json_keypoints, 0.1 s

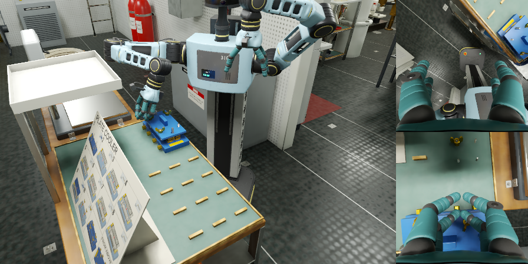R 436 -229 111, 32 -32 -89, -70 -71 1, 3, tips 19 -10 131, 19 9 131, -19 4 129, -19 -10 131. L 372 177 341, 0 0 -100, 0 -100 0, 112, tips 19 66 131, 19 -66 131, -19 -66 131, -19 66 131. Base. Camera 1299 330 710, -78 -28 -56, -33 94 -2
{"right": {"points": [397.1, -190.5, 218.1, 443.6, -221.0, 111.1, 427.5, -237.3, 111.3], "thumb": [18.7, -9.8, 131.2], "index": [18.6, 9.3, 130.7], "middle": [-18.6, 3.7, 128.7], "ring": [-18.6, -10.4, 131.3]}, "left": {"points": [372.7, 177.6, 460.5, 372.4, 111.4, 340.7, 372.4, 243.1, 340.4], "thumb": [18.6, 66.1, 131.0], "index": [18.6, -66.1, 131.0], "middle": [-18.6, -66.1, 131.0], "ring": [-18.6, 66.1, 131.0]}, "base": [0.0, 0.0, 0.000]}

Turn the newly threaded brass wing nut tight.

{"right": {"points": [370.4, -210.9, 216.5, 417.0, -241.6, 109.6, 401.1, -257.9, 109.8], "thumb": [18.7, -9.3, 130.3], "index": [18.6, 9.5, 130.6], "middle": [-18.6, 10.7, 131.7], "ring": [-18.6, -10.3, 131.3]}, "left": {"points": [372.2, 176.0, 460.9, 371.9, 110.0, 341.0, 371.9, 241.7, 340.8]}, "base": [0.0, -0.1, 0.000]}
